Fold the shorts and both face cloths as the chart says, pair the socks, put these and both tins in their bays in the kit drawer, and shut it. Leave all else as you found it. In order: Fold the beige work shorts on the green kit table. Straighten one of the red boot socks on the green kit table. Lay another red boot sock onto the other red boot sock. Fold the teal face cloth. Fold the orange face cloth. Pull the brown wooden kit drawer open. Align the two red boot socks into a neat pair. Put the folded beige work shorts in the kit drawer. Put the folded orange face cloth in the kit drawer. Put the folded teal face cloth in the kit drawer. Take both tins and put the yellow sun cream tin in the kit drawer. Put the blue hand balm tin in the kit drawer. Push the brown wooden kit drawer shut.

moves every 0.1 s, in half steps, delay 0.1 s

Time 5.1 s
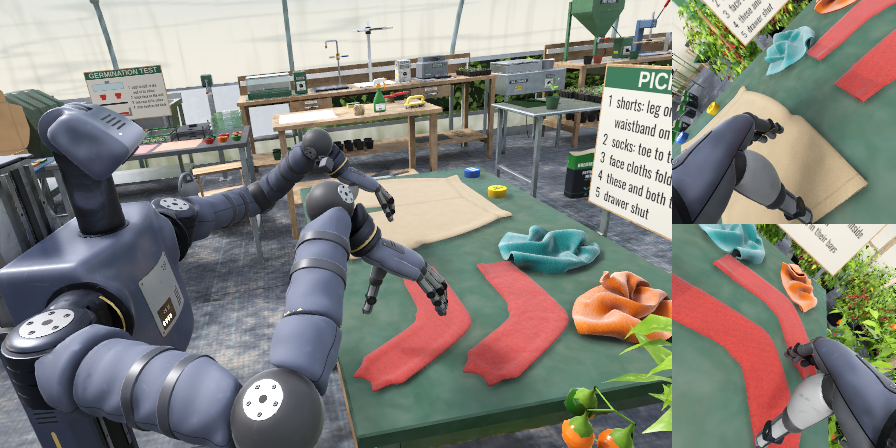C523 R517605410500600500600500502096t515488623i521606624m504606625r487607622l472604602e475588336 L508605507500600500400500498096t515512623i521394624m504394625r488393622l472396602e434600553

hold
R500496500 L500496500
R500490500e500490500 L500490500e500490500
R500480500e500478500 L500480500e500478500
R498470499e500470500 L498470499e498468499
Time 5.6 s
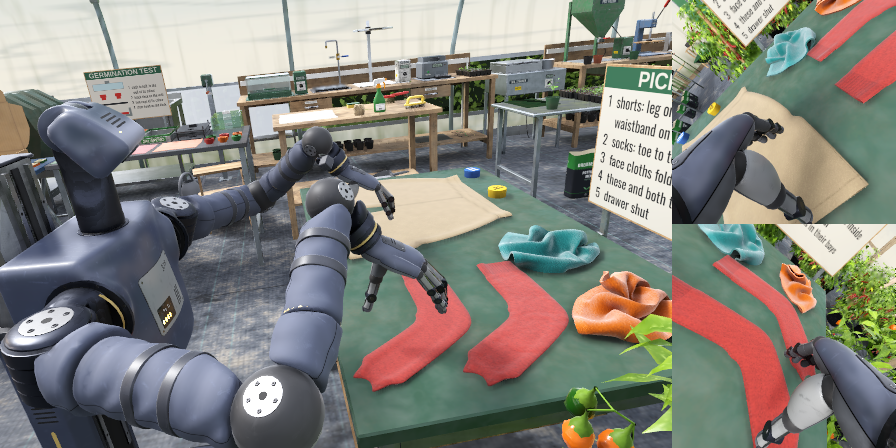C523 R517604410500600500600500502096t515488623i521606624m504606625r487607622l472604602e475587336 L508603508500600500400500498096t515512623i521394624m504394625r488393622l472396602e434599553

R498460499e500462500 L498460499e500460500
R500452500e502454501 L500452500e503458499
R500450500e501454503 L500450500e504458497
R500452500e500456500 L500452500e503456499
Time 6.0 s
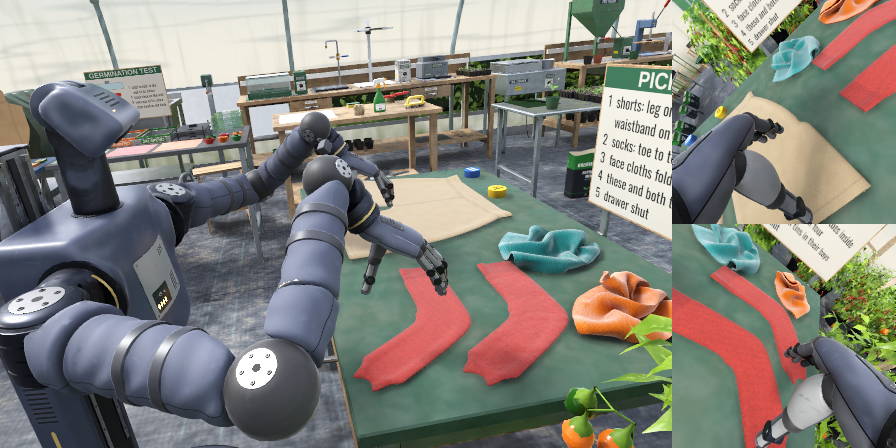C523 R517594410500600500600500502096t515488623i521606624m504606625r487607622l472604602e475578336 L508594507500600500400500498096t515512623i521394624m504394625r487393622l472396602e434591553

R500458500e500458500 L500458500e500458500
R500460500e500458500 L500460500e500460500
R500462500e500462500 L500462500e500460500
R500464500e500464500 L500464500e500462500
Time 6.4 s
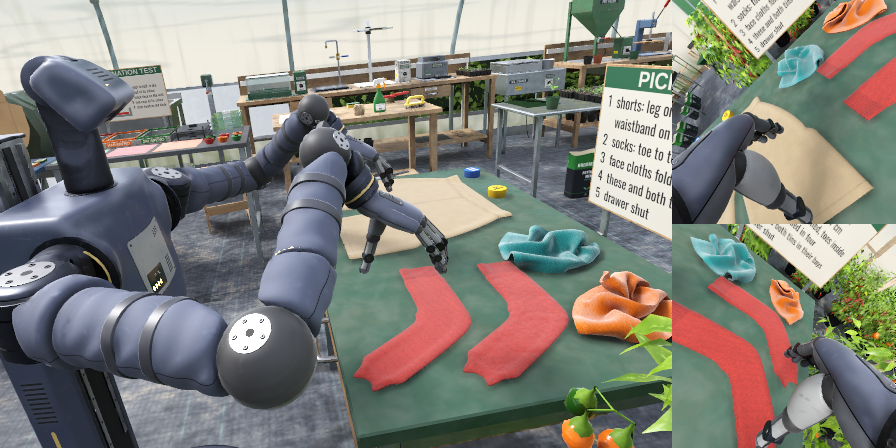C523 R517585410500600500600500502096t515488623i521606624m504606625r487607622l472604602e475569336 L508584507500600500400500498096t515512623i521394624m504394625r488393622l472396602e435582553

R500464500e500464500 L500464500e500464500
R500464500e500464500 L500464500e500464500
R498464499e500464500 L500464500e500464500
R498464499e500464500 L500464500e500464500
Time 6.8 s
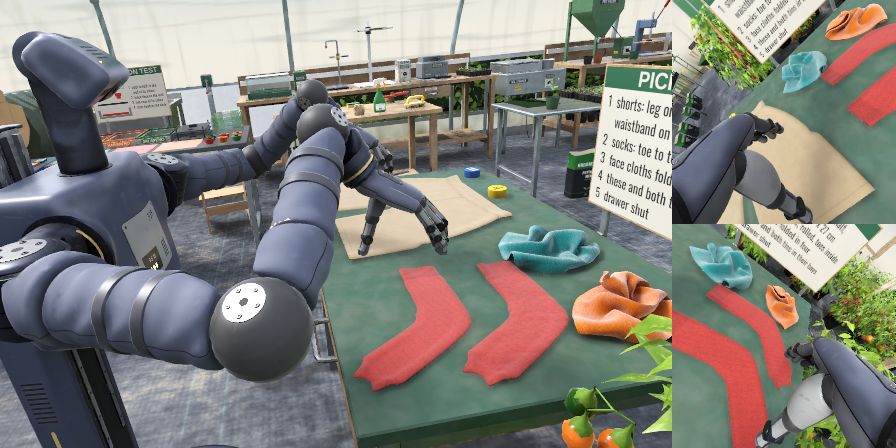C523 R517577410500600500600500502096t515488623i521606624m504606625r487607622l472604602e475561336 L508576507500600500400500498096t515512623i521394624m504394625r488393622l472396602e435574553

R500464500e500464500 L498464499e500464500
R500464500e500466500 L498464499e500466500
R500466500e500466500 L500464500e500466500
R500466500e500466500 L500466500e500466500
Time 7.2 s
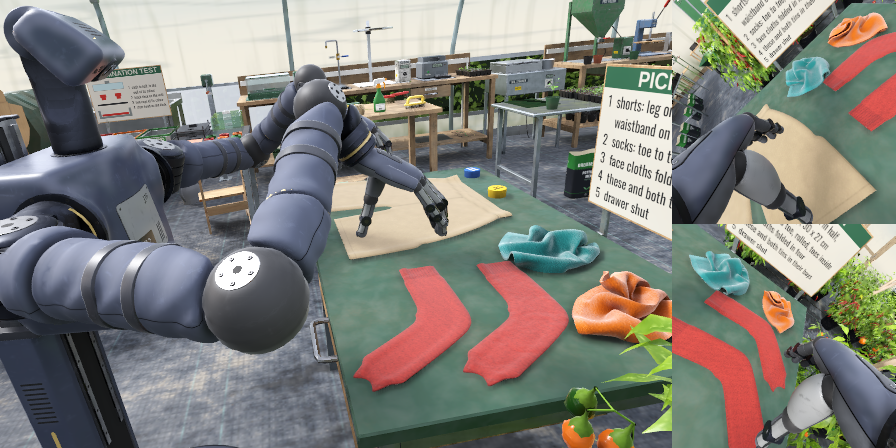C523 R517569410500600500600500502096t515488623i521606624m504606625r487607622l472604602e475553336 L508568507500600500400500498096t515512623i521394624m504394625r488393622l472396602e435566553

R500468500e500466500 L500468500e498466499
R500460500e500460500 L500462500e500462500
R500460500e500460500 L500460500e500460500
R498462499e500462500 L500460500e500460500
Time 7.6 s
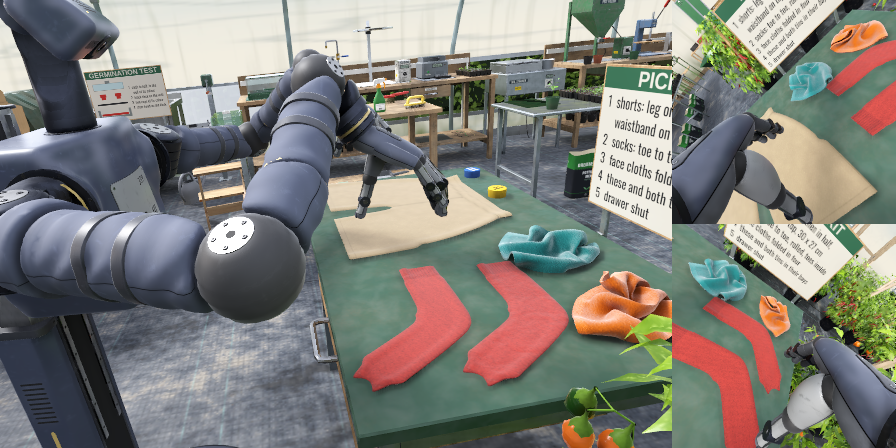C523 R517561410500600500600500502096t515488623i521606624m504606625r487607622l472604602e475545336 L508560507500600500400500498096t515512623i521394624m504394625r488393622l472396602e435558553

R498462499e500462500 L500460500e500460500
R500462500e500462500 L500462500e498460499
R500468500e498464499 L498470499e495462502
R500478500e499474497 L498478499e494470504
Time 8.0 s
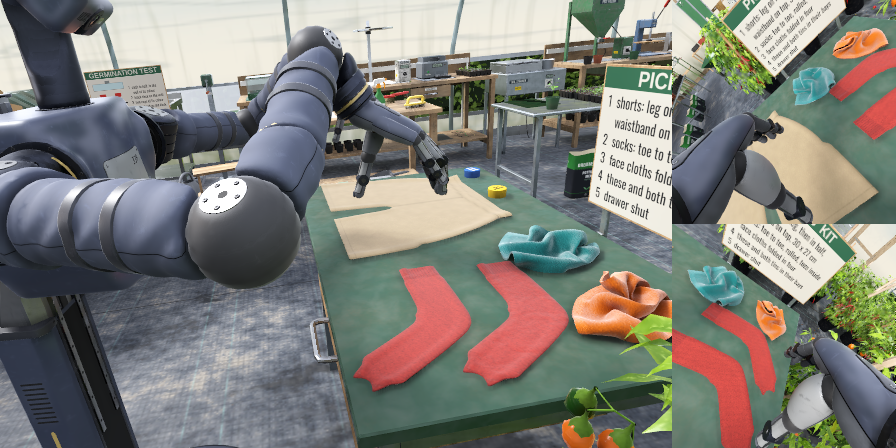C523 R517552410500600500600500502096t515488623i521606624m504606625r487607622l472604602e475536336 L508552507500600500400500498096t515512623i521394624m504394625r488393622l472396602e435549553

R500490500e500488500 Le497486501
L500496500
hold
hold
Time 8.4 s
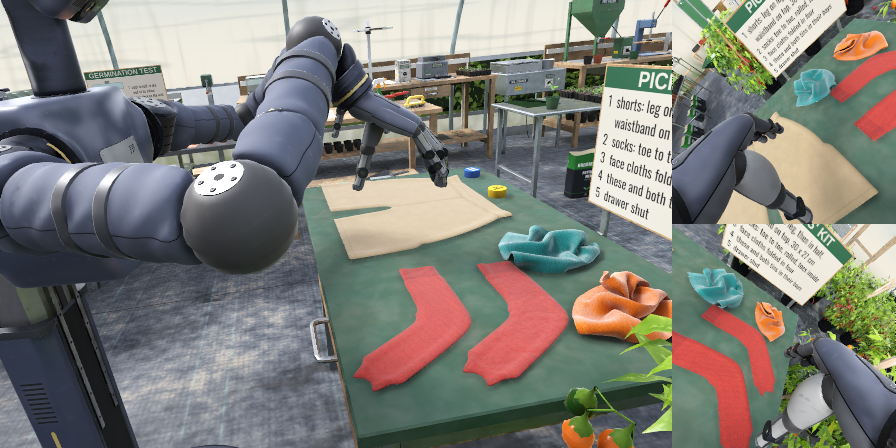C523 R517551410500600500600500502096t515488623i521606624m504606625r487607622l472604602e475533336 L508550507500600500400500498096t515512623i521394624m504394625r488393622l472396602e434545553

hold
B500500501
B500500506
L500500500 B500500515
B500500526
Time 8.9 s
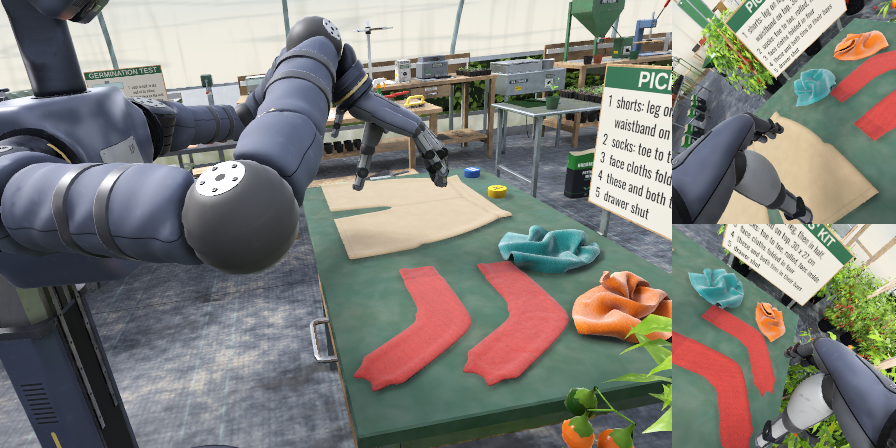C523 R517551410500600500600500503096t515488623i521606624m504606625r487607622l472604602e476533336 L507550508500600500400500497096t515512623i521394624m504394625r488393622l472396602e433545553

L498500504 B500500535
R498498504 B500500544
B500500552
R499500502 L499500502 B500500560
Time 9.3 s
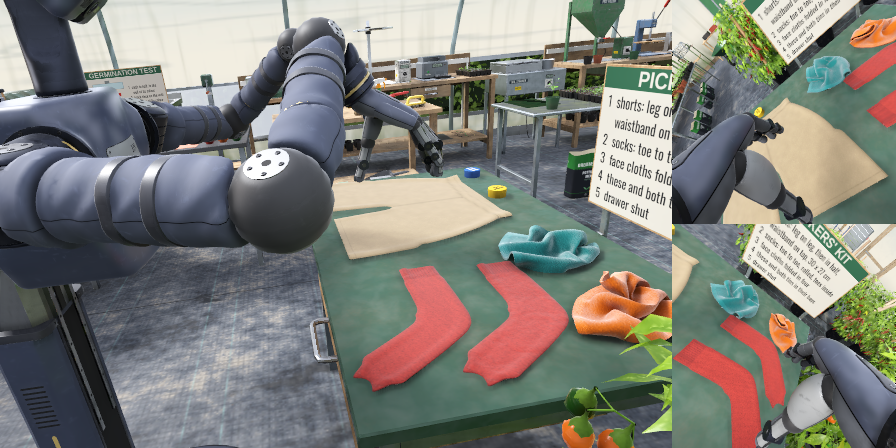C523 R517551424500600500599500513096t515488623i521606624m504606625r487607622l472604602e484533346 L498550521500600500401500487096t515512623i521394624m504394625r488393622l472396602e420545558

R499500502 B500500566
L497498501 B500500571
L497498501 B500500574
B500500577
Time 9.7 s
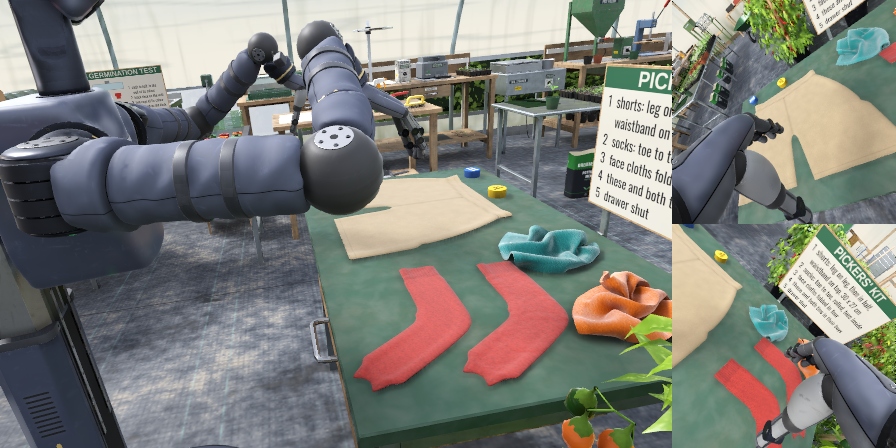C523 R514551452500600500595500532096t515488623i521606624m504606625r487607622l472604602e497533369 L477550542500600500405500468096t515512623i521394624m504394625r488393622l472396602e392545563

B500500579
L498500499 B500500580
B500500579
R497498501 B500500576
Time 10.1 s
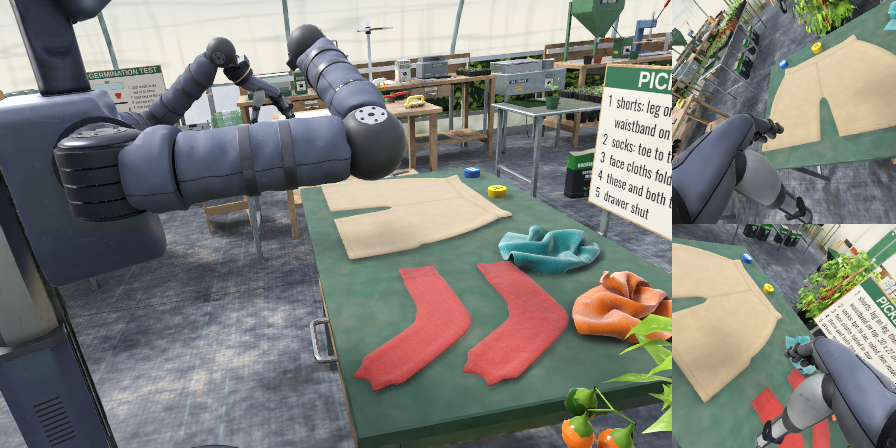C523 R504551483500600500584500554096t515488623i521606624m504606625r487607622l472604602e507533398 L445550562500600500416500446096t515512623i521394624m504394625r488393622l472396602e358545562

B500500572
R501500498 L501498498 B500500567
B500500562
B500500555
